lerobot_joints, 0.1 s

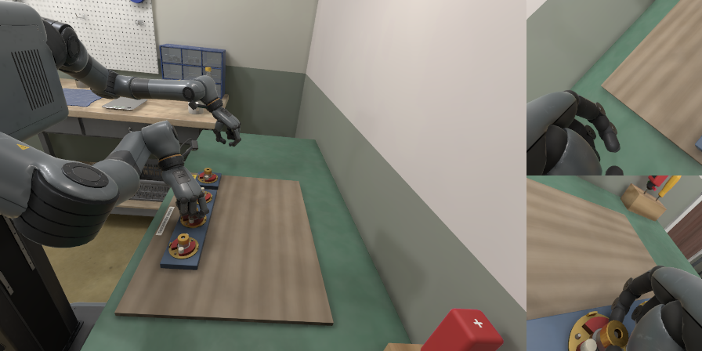R joints 60 17 -89 104 39 -115 149, 431 40 49, 1 -2 -100, 65 -76 3, 8, tips 17 28 107, 25 62 109, 6 45 64, -14 43 56. L joints -11 59 2 119 56 -60 4, 499 387 109, 0 0 -100, -96 29 0, 5, tips 17 -31 107, 25 -62 109, 6 -43 74, -13 -40 67. Torso joints 744. Base. Camera 558 -513 512, 8 86 -51, 99 -4 10
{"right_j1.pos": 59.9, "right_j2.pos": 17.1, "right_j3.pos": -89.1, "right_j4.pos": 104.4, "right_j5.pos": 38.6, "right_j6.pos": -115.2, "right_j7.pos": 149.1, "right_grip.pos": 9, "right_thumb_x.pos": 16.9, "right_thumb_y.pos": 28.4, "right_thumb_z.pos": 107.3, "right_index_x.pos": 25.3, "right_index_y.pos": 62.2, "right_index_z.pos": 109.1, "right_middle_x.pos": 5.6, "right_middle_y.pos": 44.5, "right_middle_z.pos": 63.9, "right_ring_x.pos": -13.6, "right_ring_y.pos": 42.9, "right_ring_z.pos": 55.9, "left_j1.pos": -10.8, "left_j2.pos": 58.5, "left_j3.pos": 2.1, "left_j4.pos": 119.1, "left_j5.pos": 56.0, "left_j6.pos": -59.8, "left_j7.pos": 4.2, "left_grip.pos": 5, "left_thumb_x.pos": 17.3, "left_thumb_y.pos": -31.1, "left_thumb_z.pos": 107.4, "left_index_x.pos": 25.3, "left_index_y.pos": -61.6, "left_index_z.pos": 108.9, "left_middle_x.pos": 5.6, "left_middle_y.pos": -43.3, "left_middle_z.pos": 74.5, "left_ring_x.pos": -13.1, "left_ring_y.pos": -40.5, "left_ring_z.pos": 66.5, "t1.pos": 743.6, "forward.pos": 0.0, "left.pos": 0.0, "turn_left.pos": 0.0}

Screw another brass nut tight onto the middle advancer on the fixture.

{"right_j1.pos": 60.0, "right_j2.pos": 17.0, "right_j3.pos": -89.1, "right_j4.pos": 104.1, "right_j5.pos": 38.6, "right_j6.pos": -115.0, "right_j7.pos": 148.9, "right_grip.pos": 0, "right_thumb_x.pos": 17.4, "right_thumb_y.pos": 32.4, "right_thumb_z.pos": 105.8, "right_index_x.pos": 24.8, "right_index_y.pos": 57.2, "right_index_z.pos": 107.1, "right_middle_x.pos": 5.6, "right_middle_y.pos": 44.6, "right_middle_z.pos": 63.9, "right_ring_x.pos": -13.5, "right_ring_y.pos": 43.0, "right_ring_z.pos": 55.9, "left_j1.pos": -10.7, "left_j2.pos": 58.5, "left_j3.pos": 2.0, "left_j4.pos": 119.0, "left_j5.pos": 56.0, "left_j6.pos": -59.8, "left_j7.pos": 4.2, "left_grip.pos": 5, "left_thumb_x.pos": 17.3, "left_thumb_y.pos": -30.6, "left_thumb_z.pos": 107.9, "left_index_x.pos": 25.0, "left_index_y.pos": -61.5, "left_index_z.pos": 108.8, "left_middle_x.pos": 5.6, "left_middle_y.pos": -43.3, "left_middle_z.pos": 74.6, "left_ring_x.pos": -13.2, "left_ring_y.pos": -40.4, "left_ring_z.pos": 66.6, "t1.pos": 743.7, "forward.pos": 0.0, "left.pos": 0.0, "turn_left.pos": 0.0}
